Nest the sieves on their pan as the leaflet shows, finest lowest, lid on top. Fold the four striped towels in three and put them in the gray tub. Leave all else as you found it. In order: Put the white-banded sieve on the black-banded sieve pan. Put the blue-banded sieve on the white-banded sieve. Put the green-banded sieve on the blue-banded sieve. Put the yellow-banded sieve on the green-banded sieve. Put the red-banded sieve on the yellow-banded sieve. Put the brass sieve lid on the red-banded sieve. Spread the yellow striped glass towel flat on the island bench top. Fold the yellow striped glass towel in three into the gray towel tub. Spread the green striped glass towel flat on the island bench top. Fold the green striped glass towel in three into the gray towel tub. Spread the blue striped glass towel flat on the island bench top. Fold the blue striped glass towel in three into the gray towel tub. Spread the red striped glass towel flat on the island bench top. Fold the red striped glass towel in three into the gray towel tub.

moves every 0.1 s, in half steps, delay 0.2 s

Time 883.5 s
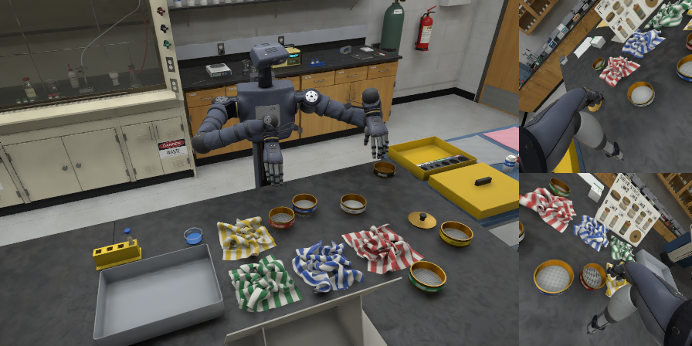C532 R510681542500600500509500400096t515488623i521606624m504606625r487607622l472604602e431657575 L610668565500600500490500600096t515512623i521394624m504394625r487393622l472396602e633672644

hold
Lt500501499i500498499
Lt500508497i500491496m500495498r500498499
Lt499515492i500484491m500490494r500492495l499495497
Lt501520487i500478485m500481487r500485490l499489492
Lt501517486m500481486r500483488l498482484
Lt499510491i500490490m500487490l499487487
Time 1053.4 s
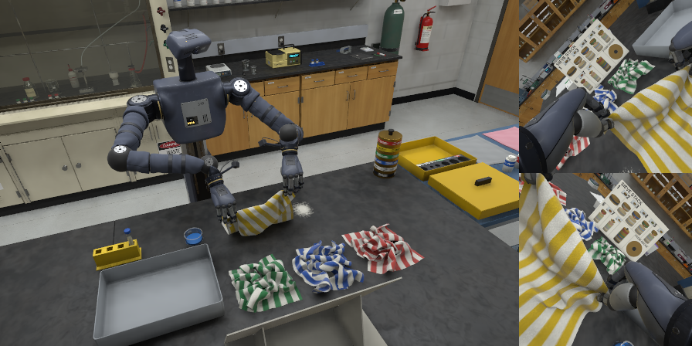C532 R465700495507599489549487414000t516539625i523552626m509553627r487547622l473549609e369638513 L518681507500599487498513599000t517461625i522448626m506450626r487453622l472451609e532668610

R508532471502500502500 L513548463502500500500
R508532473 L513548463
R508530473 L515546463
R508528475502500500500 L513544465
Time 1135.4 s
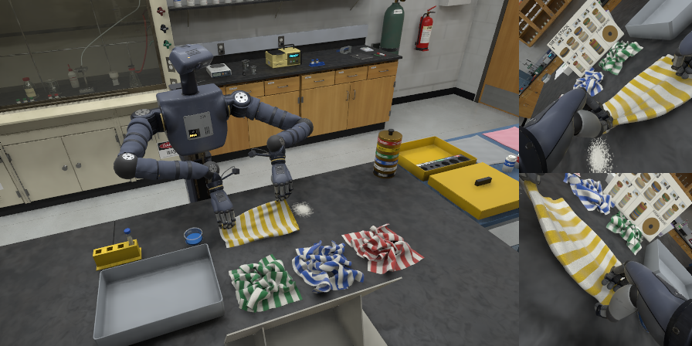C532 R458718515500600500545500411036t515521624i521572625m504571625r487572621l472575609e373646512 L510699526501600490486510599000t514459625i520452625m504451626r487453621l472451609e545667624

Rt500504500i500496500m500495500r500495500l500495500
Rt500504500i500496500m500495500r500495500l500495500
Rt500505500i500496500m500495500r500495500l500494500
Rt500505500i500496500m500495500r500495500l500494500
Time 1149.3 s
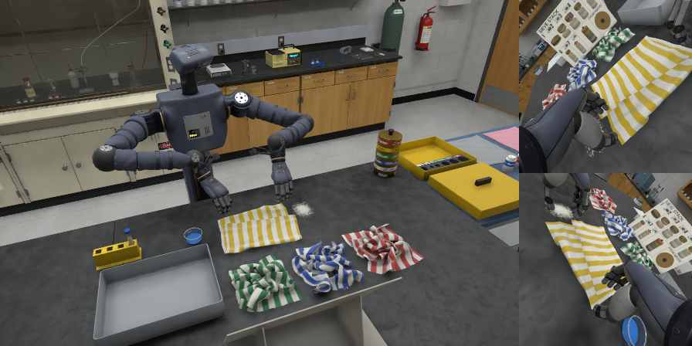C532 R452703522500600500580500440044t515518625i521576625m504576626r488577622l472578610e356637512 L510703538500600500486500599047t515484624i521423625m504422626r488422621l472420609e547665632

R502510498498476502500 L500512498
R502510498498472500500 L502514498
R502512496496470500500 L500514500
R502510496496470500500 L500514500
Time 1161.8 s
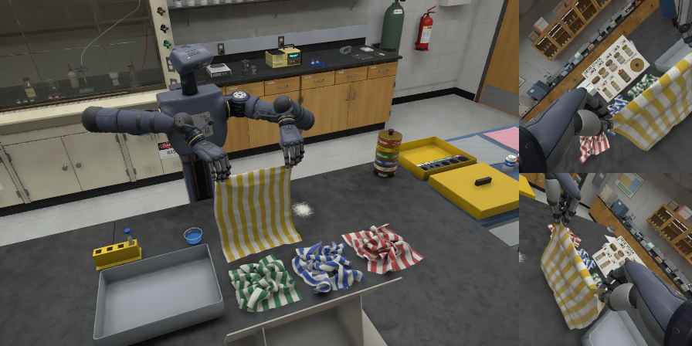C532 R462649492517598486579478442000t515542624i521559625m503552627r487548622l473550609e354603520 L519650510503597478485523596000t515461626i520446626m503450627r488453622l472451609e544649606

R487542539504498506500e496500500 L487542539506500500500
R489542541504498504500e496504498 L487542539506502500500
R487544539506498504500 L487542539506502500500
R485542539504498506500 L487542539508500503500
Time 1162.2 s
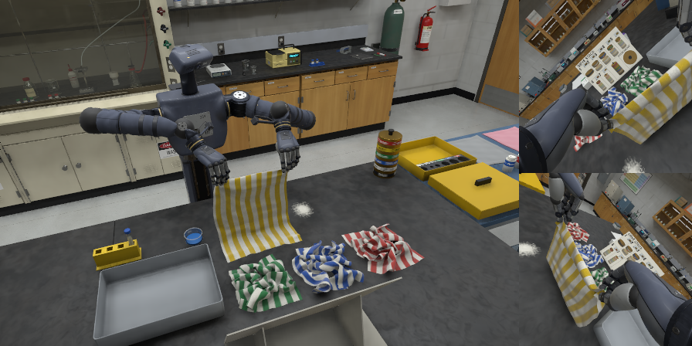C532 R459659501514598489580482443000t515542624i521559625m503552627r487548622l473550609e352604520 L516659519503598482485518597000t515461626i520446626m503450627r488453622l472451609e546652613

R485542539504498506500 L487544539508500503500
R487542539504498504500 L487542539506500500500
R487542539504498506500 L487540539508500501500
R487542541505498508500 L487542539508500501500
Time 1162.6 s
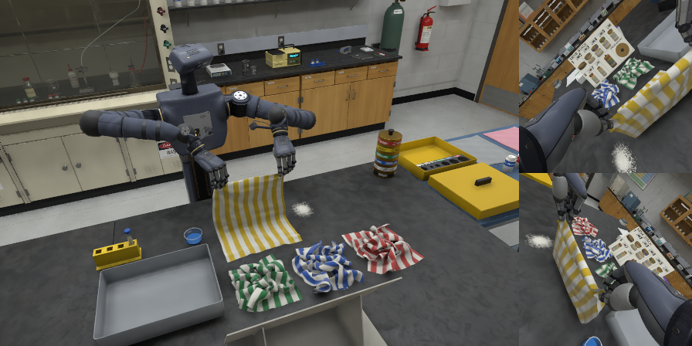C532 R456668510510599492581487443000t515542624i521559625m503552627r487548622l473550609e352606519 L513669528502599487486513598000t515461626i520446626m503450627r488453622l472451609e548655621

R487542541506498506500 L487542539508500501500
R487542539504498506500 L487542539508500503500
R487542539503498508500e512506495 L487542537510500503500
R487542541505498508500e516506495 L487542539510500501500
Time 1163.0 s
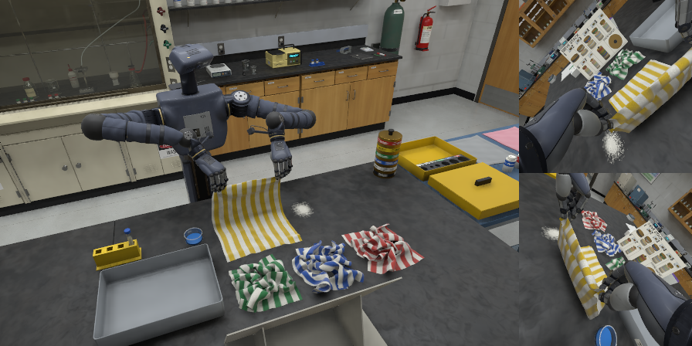C532 R453678519506600496583493444000t515542624i521559625m503552627r487548622l473550609e353609518 L510678536501600492486508599000t515460626i520446626m503450627r488453622l472451609e549657627

R487542539505498508500e518508495 L487542539508500501500
R485542539506498506500 L489542539508500501500
R485542541506498506500 L487542539510500501500
R487542539503498508500 L487540539510500501500
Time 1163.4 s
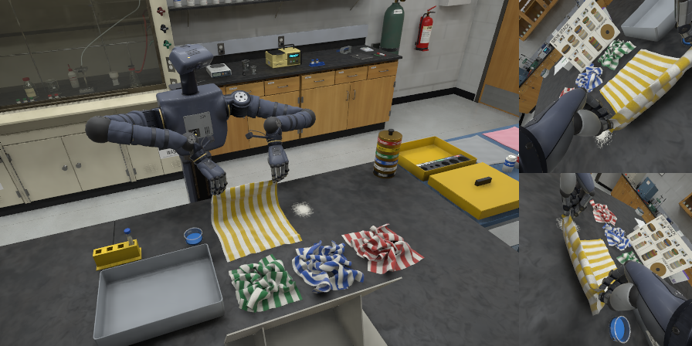C532 R450687528500600499584500446000t515542624i521559625m503552627r487548622l473550609e357611516 L507688545500600499485501599000t515460626i520446626m503450627r488453622l472451609e549659634

R487542539503500508500 L487542537508500503500
R487542539506500506500 L489544539508500503500
R487542539506498506500 L487542539510500501500
R487542539505498508500 L487542537510500501500
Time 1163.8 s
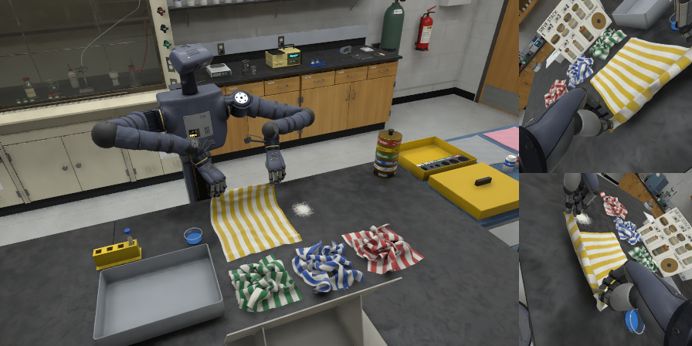C532 R447695536495600502584505446000t515542624i521559625m503552628r487548622l473550609e361615515 L504696553499600504485496599000t515460626i520446626m503450627r488453622l472451609e549660640

R485544539505498510500 L487544537510500501500
R487544537505500510500 L489544535510500501500
R487542535503500508500 L489542535510500503500
R490540533505500508500 L490540531510500503500
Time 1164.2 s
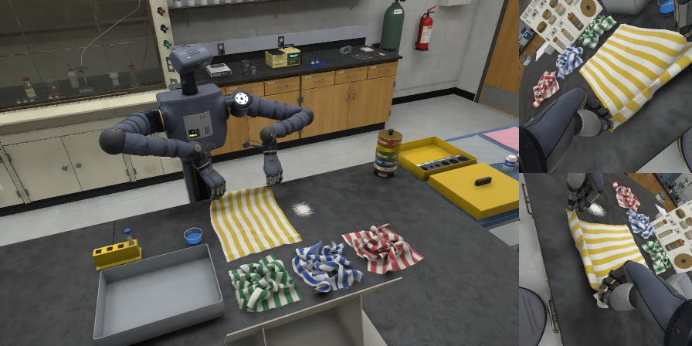C532 R444706546488599507584513448000t515542624i521559625m503552628r487548622l473550609e367621513 L501707563498599513485487598000t515460626i520446626m503450627r488453622l472451609e548661644

R490530525 L492530523508500501500
R493520514502500504500 L497518514
R496510506 L500508506502500500500
hold
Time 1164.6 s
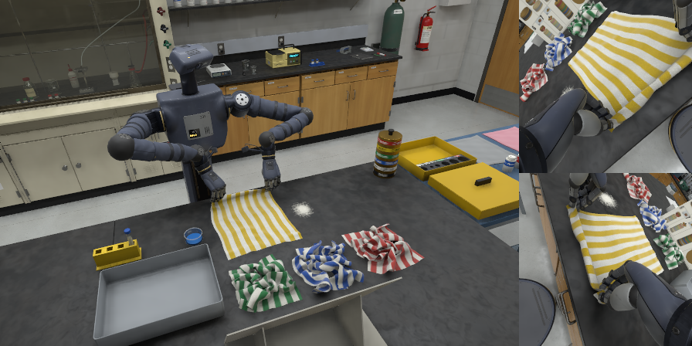C532 R442714553484598510583519448000t515542624i521559625m503552628r487548622l473550609e373627512 L499715569497598519486481597000t515460626i520446626m503450627r488453622l472451609e548662647

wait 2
Rt503521491
Rt502514494i499494498m501493496r500504500l499504501 Lt502481492i500511496m501504496r499496500l499496501
Rt501498498i500503499m501506498r500511500l498512501 Lt501498497i501498499m501491499r499489501l499491501
Rt500484500i500510500m501514499r499523502l499519500 Lt500513499i501484501m501483499r499480501l500480500
Rt500481501i500511501m501516498r500516500l501517499 Lt500517499i500485499m501486499r500485500l500482500
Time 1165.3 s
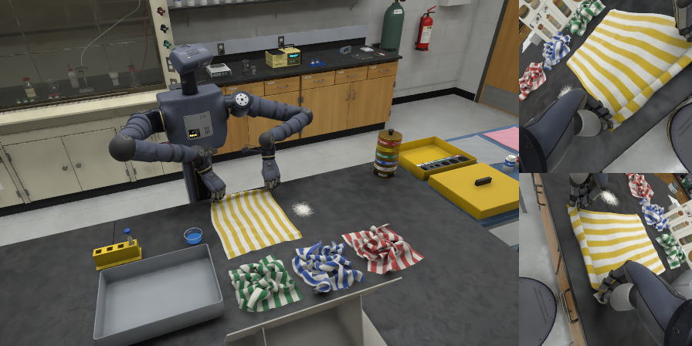C532 R442714553483598510583520448000t515542624i521559625m503552628r487549622l473551609e374628512 L499715570497598519486481597000t515460626i520446626m503449627r487452622l472450609e548662648

Rt500483501i500509501m501513499l501510499 Lt499517500i500486499m500487499r501492499l501490499
Rt500493500i500503500m500506499r501504498l501505500 Lt500508500i500495499m500494500r501493499l501494499
Rt500498500 Lt500502500i500499500
Rr500502500 Lr500496500
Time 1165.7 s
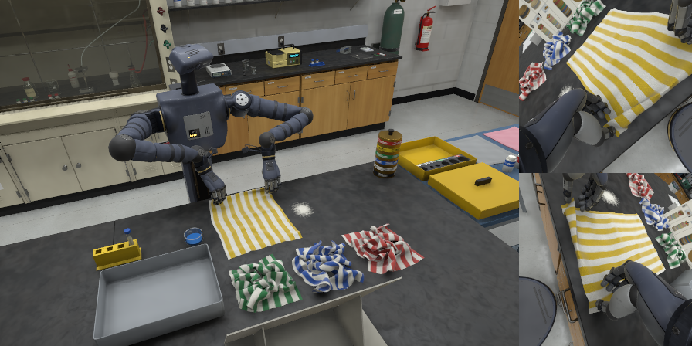C532 R441714553483598510583520448025t515528624i521569625m504567626r487568623l472569609e374628512 L499715570497598519486481597024t515472624i521433626m504434625r487435622l471432610e548662648

Lm500501500
hold
hold
R500490500500502500500t500493500i500507500m500507500r500507500l500508500e502486502 L500490500t500506500i500493500m500493500r500493500l500493500
R502478498500506498500t500490500i500511500m500510500r500510500l500510500 L498478500498500498500t500510500i500490500m500489500r500490500l500489500e504488496
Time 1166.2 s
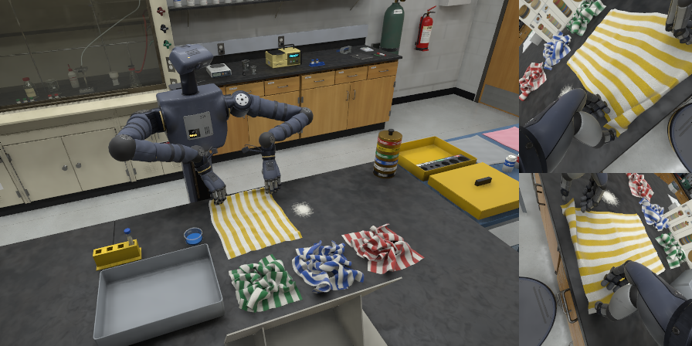C532 R441714553483598510583520448031t515523624i521570625m504570625r488570622l472572610e374628512 L499715569497598519486481597032t515477624i521430626m504430625r487430622l472428609e548662648

R502462494498514496500i500509500r500509500l500509499 L498462496496502498500r500491500
R501452488496520494500 L499452490494502500500
R501458480496524494500 L497458484494502500500m500499500
R504472474494526496500 L498472478492504497500
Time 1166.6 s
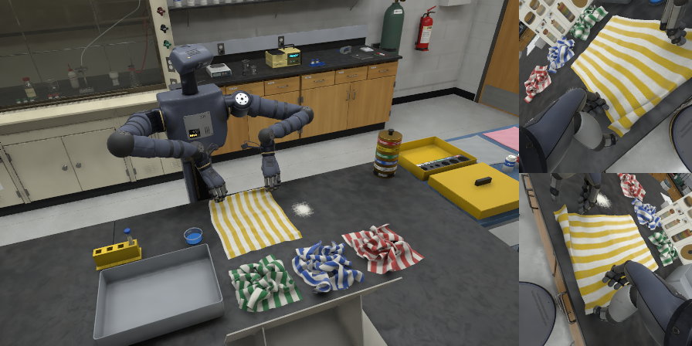C532 R442708552486598510580517442050t515515624i521580625m504580625r487580622l472582609e373624513 L499709568498599517486483598050t515486624i521421626m504420625r487420622l472417609e548660647

R504482470494528496500 L498482474492504499500
R504488470494528494500 L498486474492504499500
R504494470494528496500 L496492474492504499500
R504498470492528495500 L496498474492504499500
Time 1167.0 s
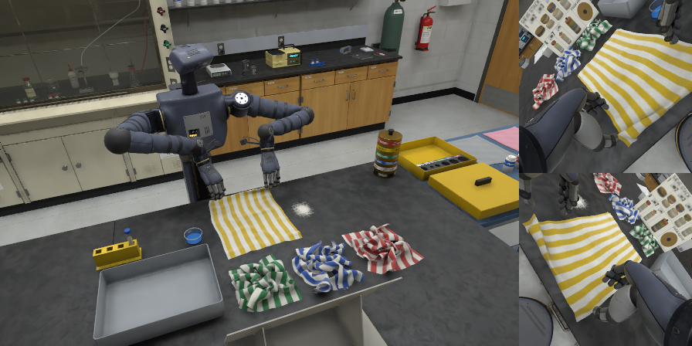C532 R443702546492599509567512426051t515514624i521580625m504580625r487580622l472583609e371621513 L498703563499599511489489599052t515487624i521420626m504420625r487420622l472417609e549659644

R504506468492528495500 L498504474492504499500
R504512468492528495500 L500510474492502499500
R504514470492528497500 L500512472492502499500
R504516474494524498500 L498512474492502499500
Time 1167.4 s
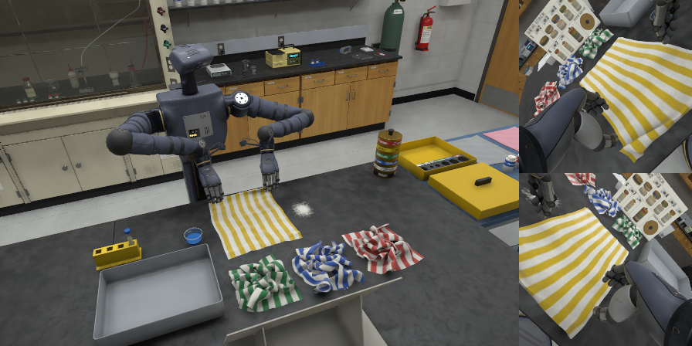C532 R444703539497600505549505413051t515514624i521580625m504580625r487580622l472583609e373622513 L498703557500600505492495599052t515487624i521420626m504420625r487420622l472417609e548662641

R503512480494518498500 L499510482494502500500
R503506488496512498500 L499506490496502500500
R500504494 L498502496
R500502498500502500500
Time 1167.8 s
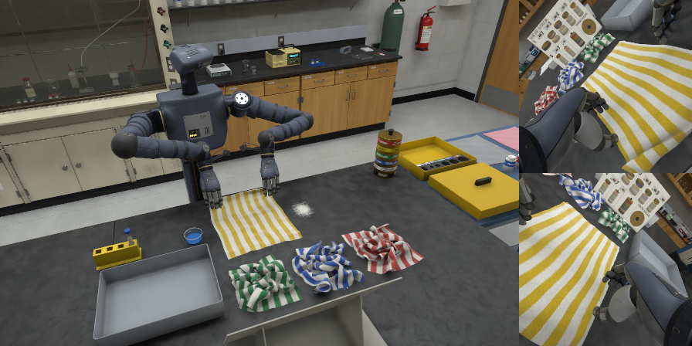C532 R445705534500600500535500406051t515514624i521580625m504580625r487580622l472583609e376625513 L498705552500600501493499600052t515487624i521420626m504420625r487420622l472417609e547664639

L500500500
hold
hold
R498504502 L500506500
R498510500 L500512500500498500500
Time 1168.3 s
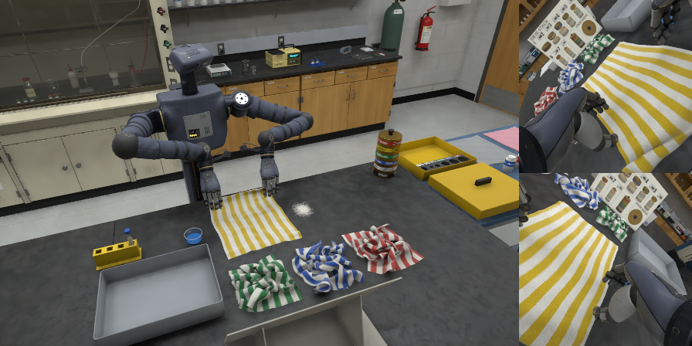C532 R445706533500600500533500406051t515514624i521580625m504580625r487580622l472583609e377626513 L497706552500600500493500600052t515487624i521420626m504420625r487420622l472417609e547665639

R500520498 L502520498
R500528498 L502528498500498500500
R500534498 L502534498500496500500
R500536498 L502534500
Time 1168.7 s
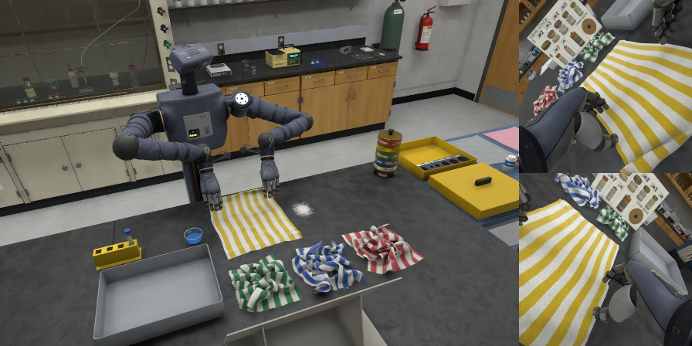C532 R445708533500600500533500406051t515514624i521580625m504580625r487580622l472583609e377628513 L498708552500600500492500600052t515487624i521420626m504420625r487420622l472417609e547666639

R500534498e512514501 L502534500
R500530500498498500500e512512501 L500532500
R500522500e508512501 L500524500
R500514500500500500500e502514500 L500514500
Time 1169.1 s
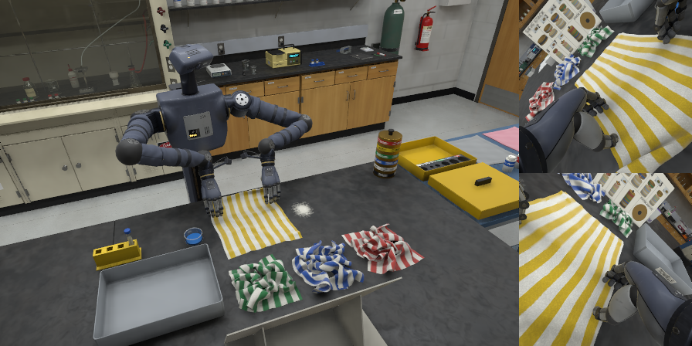C532 R445716533500600500533501406051t515514624i521580625m504580625r487580622l472583609e379632512 L498716551500600500491500600052t515487624i521420626m504420625r487420622l472417609e546669640

R500506500e500508500 L500506500i500499500
hold
L500506500m500499500
hold
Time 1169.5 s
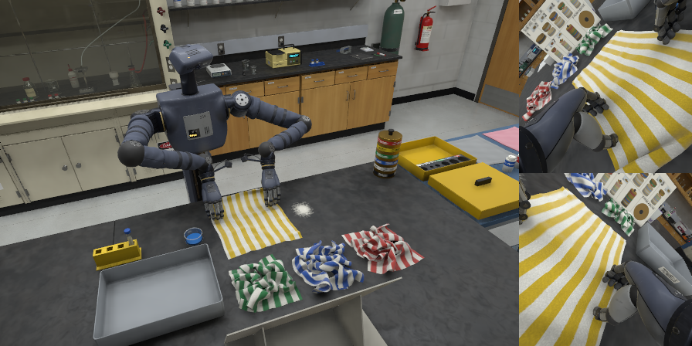C532 R445719533500600500533500406051t515514624i521580625m504580625r487580622l472583609e380634512 L498719551500600499491501600051t515487624i521421626m504420625r487420622l472417609e545670640

Rt501505500i500496500m500496500r500496500l500494500 Lt500496500i500504500m500504500r500504500l500505500
Rt500506500i500495500r500495500 Lt500495500i500505500r500505500
Rm500496500r500495500l500494500 Lm500505500r500505500l500505500
Rt500505500i500496500m500496500r500495500l500494500 Lt500495500i500505500m500505500r500505500l500505500
Ri500496500m500496500r500495500l500494500 Li500505500m500505500r500505500l500506500
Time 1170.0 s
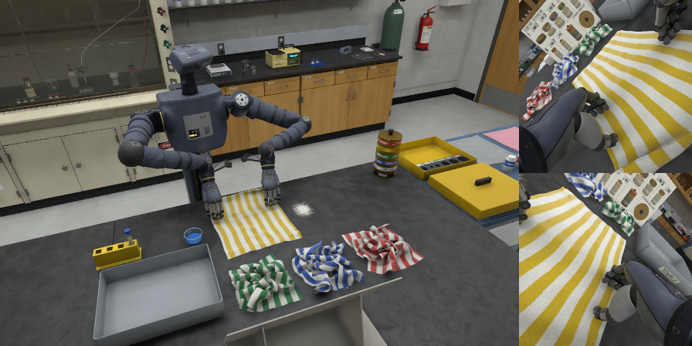C532 R445719533500600500533500406047t515516624i521577625m504578625r487577622l472578609e380634512 L498719551500600499491501600047t515485624i521423626m504423625r487422622l472421609e545670640

Rt500504500i500496500m500496500r500494500l500494500 Lt500496500i500505500m500505500r500505500l500505500
Rt500504500i500496500m500496500r500494500l500495500 Lt500496500i500505500m500505500r500505500l500505500
Rt500504500i500496500m500496500r500494500l500495500 Lt500496500i500506500m500505500r500505500l500505500
Rt501505500i500496500m500496500r500494500l500495500 Lt500495500m500505500r500505500l500505500
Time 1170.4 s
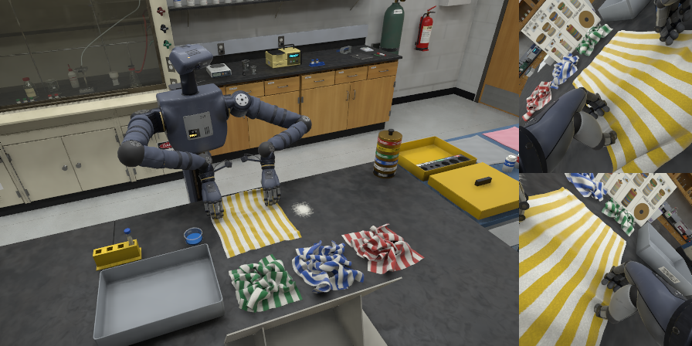C532 R445719533500600500533500406039t515519624i521573625m504573625r488571622l472571609e380634512 L498719551500600499491501600038t515481624i521427626m504428625r487429622l472427609e545670640

Ri500496500m500496500r500494500l500495500 Lt501495500i500506500m500505500r500505500l501505500
Rt501505500i500496500m500496500r500494500l500495500 Lt501495500i500506500m500505500r500505500l501505500
Rt500505500i500496500m500496500r500494500l501495500 Lt500495500i500506500m500505500r500505500l500505500
Rt500505500i500496500m500496500r500494500l501495500 Lt500495500i500506500m500505500r500505500l500505500
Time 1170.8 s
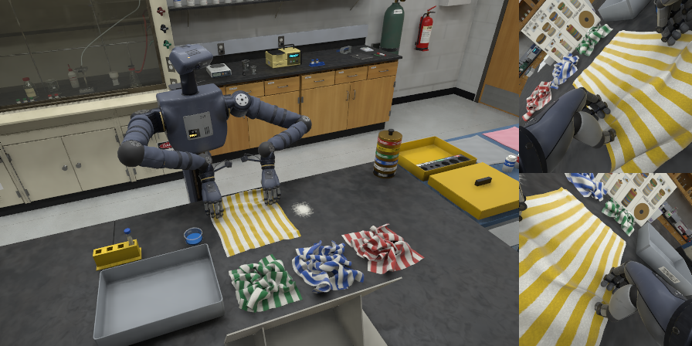C532 R445719533500600500533500406031t515522624i521568625m504568625r488564622l472565609e380634512 L498719551500600499491501600028t515477624i521433626m504434625r487435622l472433609e545670640

Rt500505500i500496500m500496500r500494500l500496500 Lt500495500i500506500m500505500r500505500l500505500
Rt500506500i500496500m500496500r500494500l500496500 Lt500495500i500506500m500505500r500505500l500505500
Rt500506500i500496500m500496500r500494500l500496500 Lt500495500i500506500m500505500r500505500l500505500
Rt500506500i500496500m500496500r500494499l500496500 Lt500494500i500506500m500505500r500505500l500505500
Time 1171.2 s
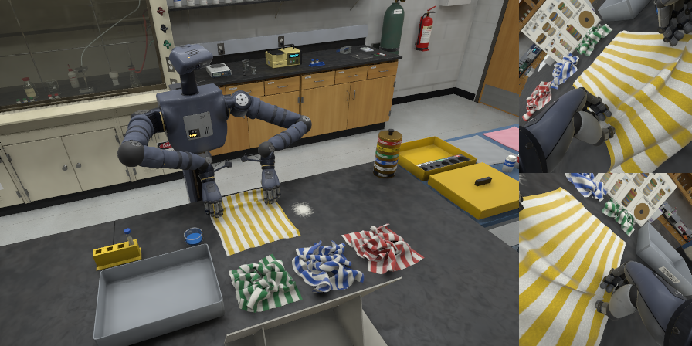C532 R445719533500600500534500406022t515526625i521563625m504563625r487556622l473559609e380634512 L498719551500600499491501600016t515471624i521440626m504440625r487441622l472439609e545670640

Rt500506500i500495500m500496501r500494499l500495500 Lt500494500i500506500m500505500r500506500l500505500
Rt500506500i500495500m500496501l500495500 Lt500494500i500507499m500506500r500506500l500505500
R498506498t500507500i500495500m500495500r500498500l500495500 Lt500493499i500507498m500506499r500506500l500505500
Rt501508500i500494500m500494500 Lt500496499i500504499m500502499
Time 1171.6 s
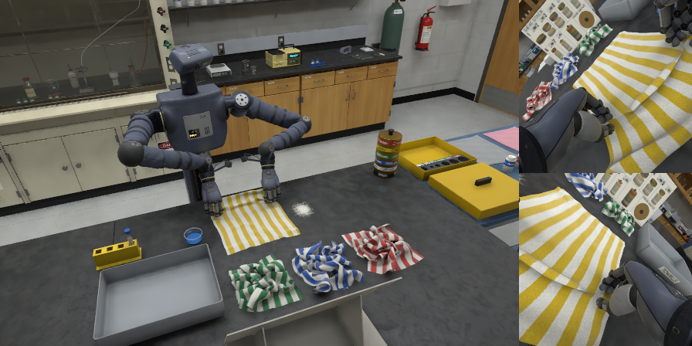C532 R445719533500600500533500406012t515532625i521559625m504558625r487549621l472554609e380634512 L498719551500600499491501600006t515466625i521446626m504446626r487447622l472446609e545670640

Rt501504499i500494500m500494500 Lt501487496i499507497m500504498
Ri500493499m500494500 Lt502479493i498511496m500506497
Ri500493498m500493499 Lt502474490i498513494m500508496
Rt500512497i499495498m500498498
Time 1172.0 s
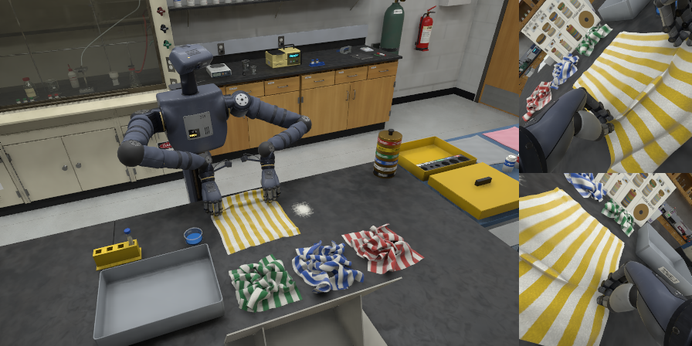C532 R445718533500600500533499406003t515535626i521554626m504553626r487547621l472549609e380634512 L498719551500600500491500600002t515465625i521450626m504448626r487453622l472450609e545670640

Rt501520494i499493497m501497497 Lt503475490
Rt502528490i498489495m501496496
Rt502527490
Ri499487495
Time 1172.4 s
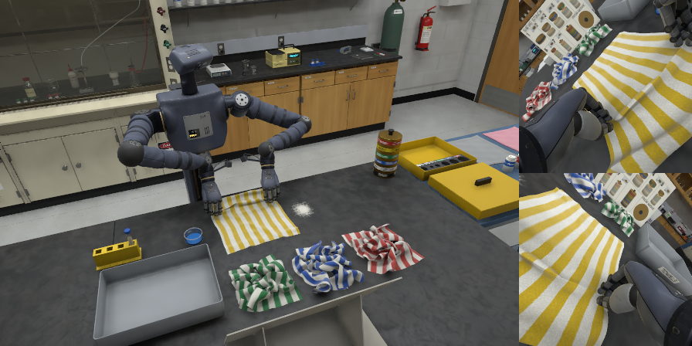C532 R445718533500600500533499406001t515536625i521552626m504551625r487547621l472549609e380634512 L498719551500600500491500600000t514464625i518450625m503448626r487453622l472451609e545670640

hold
hold
hold
R500498498 L504498500
R500488496 L506486498502498500500
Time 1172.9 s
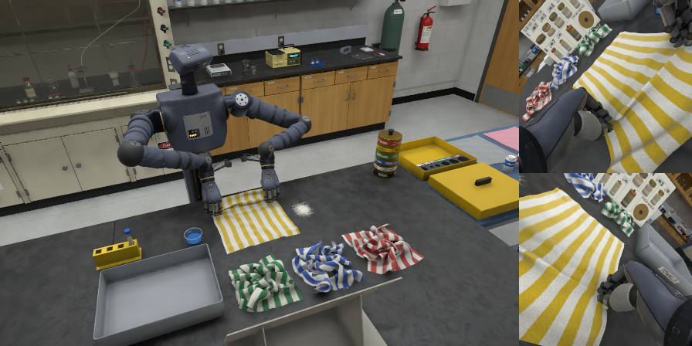C532 R445718533500600500533499406000t516539625i523552626m504552625r487547621l472549609e380634512 L498719551500600500491500600000t514464625i518450625m503448626r487453622l472451609e545670640

R500468494 L506466494500498498500
R500448494 L504448494
R501438490 L503438490498498500500e509474485
R503438486498500500500 L505436486498498500500
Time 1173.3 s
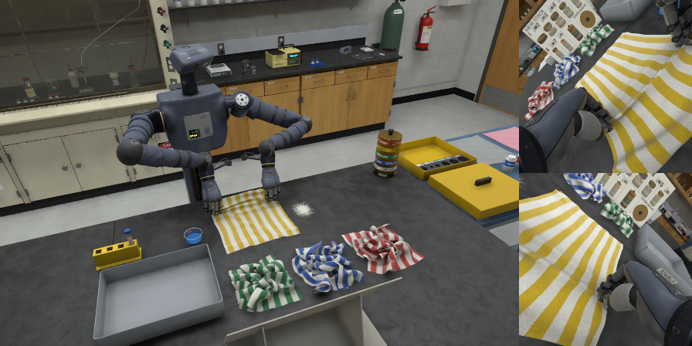C532 R445715532500600500533500406000t516541624i523552626m504551625r487547621l472549609e379631512 L499715551500600500490500599000t514463625i518450625m503450625r487453622l472451609e546669639

R505440482496500500500 L505438482498500500500
R505440482496500500500 L505440480496500500500
R503440482496498500500 L507440480496498500500
R503438482496498500500 L505440482496498498500
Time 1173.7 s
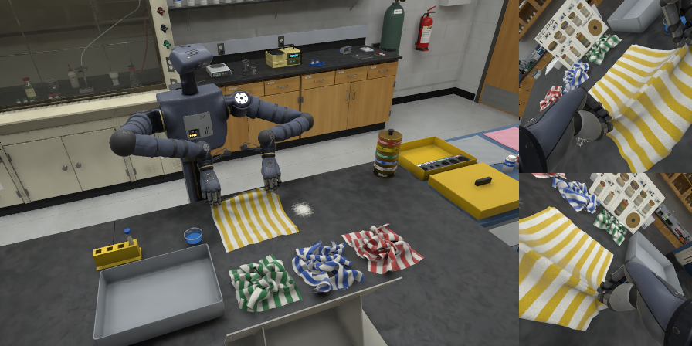C532 R446701529500600498533498406000t516541624i523552626m504551625r487547621l472549609e375622513 L499701548500600498489502599000t514463625i518450625m503450625r487453622l472451609e547664636

R503438482496500498500 L505438482496500498500
R503440480496500498500 L505438480496500500500
R505440480496498500500 L505440480496498500500
R507440480496498500500 L508440479496498500500
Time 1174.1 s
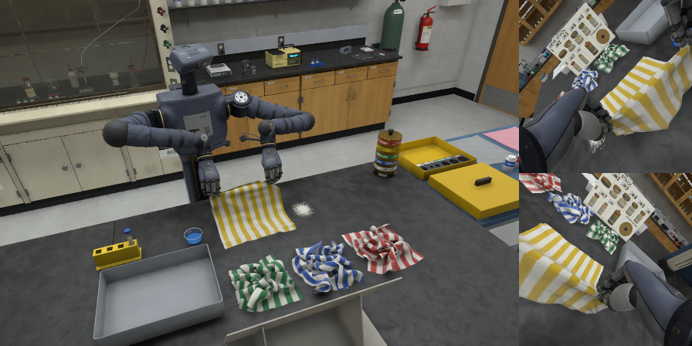C532 R447688525501600495534495406000t516541624i523552626m504551625r487547621l472549609e370614515 L501688543501600495488505599000t514463625i518450625m503450625r487453622l472451609e548661630

R506442478496500498500 L508442477496500500500
R506442474496500498500 L508442475496500500500
R506442474496498500500 L506442472496498500500
R508442473496498500500e483472511 L508442473496498498500
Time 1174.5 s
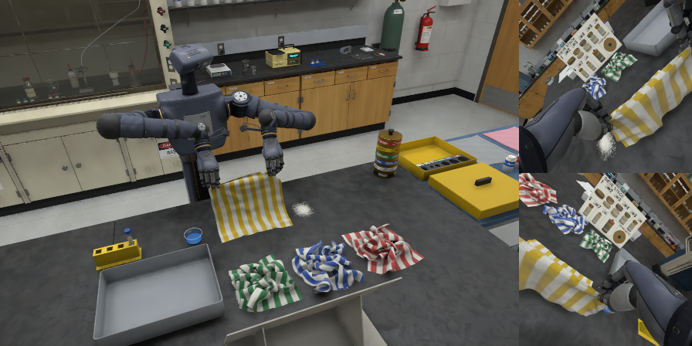C532 R449674520502600492535492407000t516541624i523552626m504551625r487547621l472549609e366608517 L502674538501600492488508599000t514463625i518450625m503450625r487453622l472451609e548657624

R508442473496498498500e485472513 L508444473
R508442475 L508444475496498500500
R508444475496498498500 L508442475496498500500
R506444474 L508442473496498500500
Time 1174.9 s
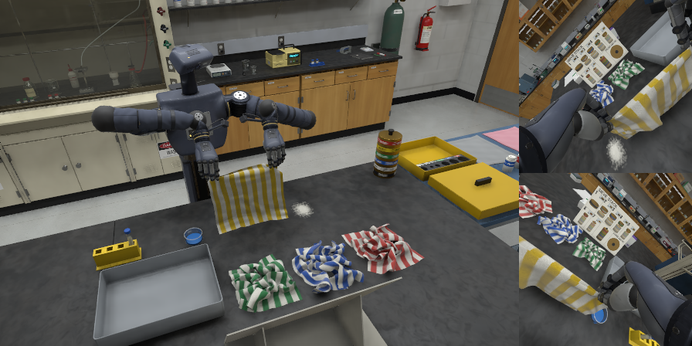C532 R450662514503599490536489407000t516541624i523552626m504551625r487547621l472549609e363602520 L504661532502599490487510599000t514463625i518450625m503450625r487453622l472451609e547653616

R506444474 L508444473
R506448476496500500500 L506450476496498498500e494470475
R505462482496498500500 L505462482
R503476490 L505476490498500500500
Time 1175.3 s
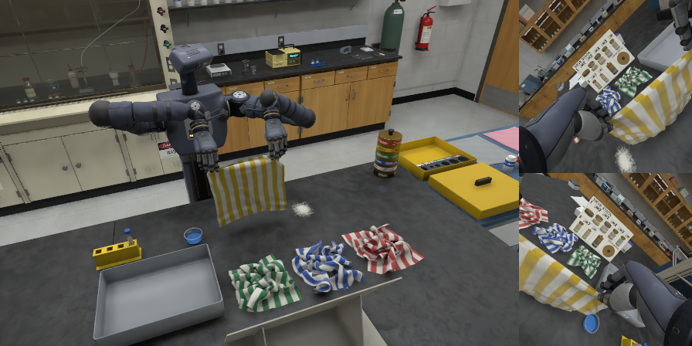C532 R452649508504599488537487408000t516541624i523552626m504551625r487547621l472549609e361598522 L506649526502599487485513598000t514463625i518450625m503450625r487453622l472451609e545648608

R500488496 L502488496
R500496498
L500500500
hold
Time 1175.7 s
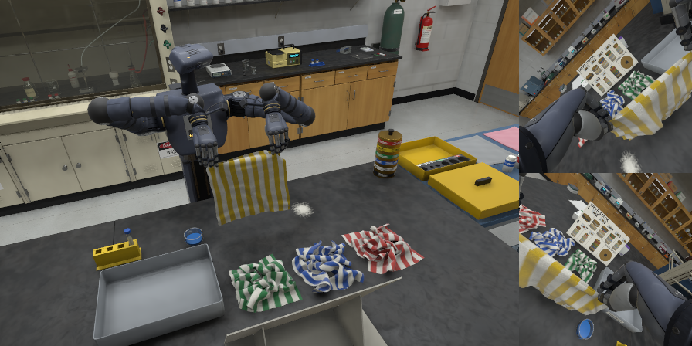C532 R453643506505599487538486408000t516541624i523552626m504551625r487547621l472549609e361597523 L506643523503599486485514598000t514463625i518450625m503450625r487453622l472451609e544644606

hold
hold
hold
hold
